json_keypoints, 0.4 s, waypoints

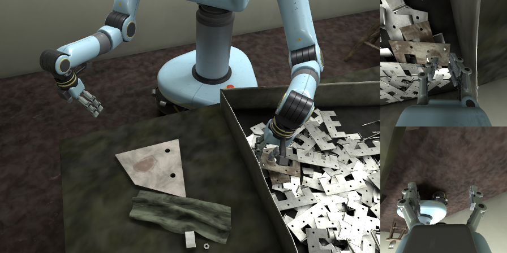R 600 -241 11, -19 0 -98, 0 -100 0, 104. L 543 405 45, -4 -17 -99, 31 -94 14, 24. Camera 1131 456 782, -60 -30 -74, -45 89 0
{"right": {"points": [622.4, -240.7, 128.7, 599.7, -179.2, 10.6, 599.7, -303.2, 11.1]}, "left": {"points": [548.2, 424.7, 163.2, 549.8, 384.4, 48.1, 536.1, 425.2, 41.8]}}

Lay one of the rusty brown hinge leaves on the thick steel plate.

{"right": {"points": [622.1, -240.6, 128.8, 599.5, -179.1, 10.7, 599.4, -303.1, 11.2]}, "left": {"points": [527.7, 407.5, 278.3, 562.6, 386.9, 164.2, 554.5, 416.5, 160.6]}}
